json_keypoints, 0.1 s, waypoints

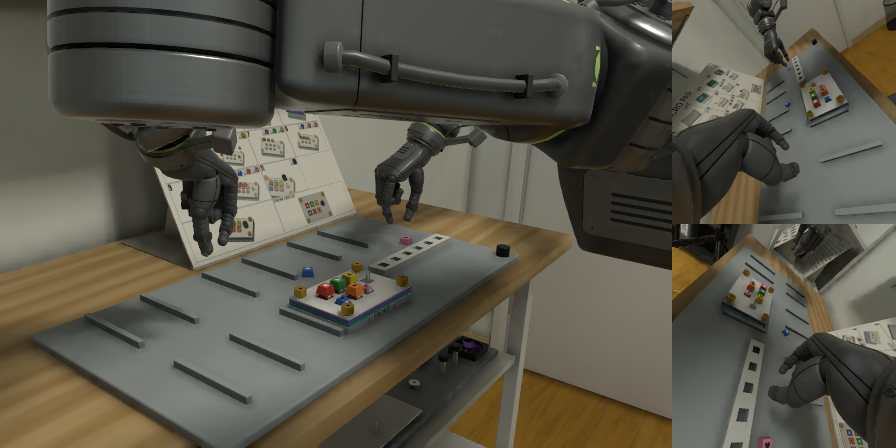R 450 -144 81, 0 -1 -100, 39 92 0, 10, tips 13 23 105, 13 56 105, 5 36 62, -8 34 55, -18 33 50. L 447 243 139, 0 0 -100, -32 95 0, 11, tips 12 -23 104, 12 -56 105, 6 -36 62, -8 -33 56, -18 -33 50. Base. Camera -41 673 361, 58 -76 -30, -79 -61 3
{"right": {"points": [450.2, -143.0, 201.2, 444.3, -157.6, 81.2, 456.1, -129.6, 81.1], "thumb": [12.6, 23.2, 104.5], "index": [12.5, 55.9, 105.2], "middle": [5.1, 36.3, 62.0], "ring": [-8.2, 33.7, 55.4], "little": [-18.1, 33.0, 49.9]}, "left": {"points": [446.7, 242.8, 259.2, 441.9, 257.3, 139.1, 451.8, 228.1, 139.2], "thumb": [12.3, -22.6, 104.0], "index": [12.4, -56.1, 105.3], "middle": [5.7, -36.0, 62.2], "ring": [-8.2, -33.5, 55.7], "little": [-18.1, -33.1, 50.2]}, "base": [0.0, 0.0, 0.000]}

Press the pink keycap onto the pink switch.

{"right": {"points": [474.2, -208.4, 166.1, 475.0, -224.1, 46.2, 474.7, -193.9, 46.0], "index": [12.4, 55.7, 105.2], "middle": [5.1, 36.4, 61.9], "ring": [-8.2, 33.6, 54.8], "little": [-17.9, 32.7, 49.6]}, "left": {"points": [446.6, 242.7, 259.3, 441.7, 256.5, 139.3, 451.4, 227.9, 139.4], "thumb": [12.4, -22.4, 104.1], "index": [13.2, -55.2, 105.2], "middle": [5.6, -36.2, 61.4], "little": [-17.7, -32.2, 49.3]}, "base": [-0.2, 0.0, 0.000]}
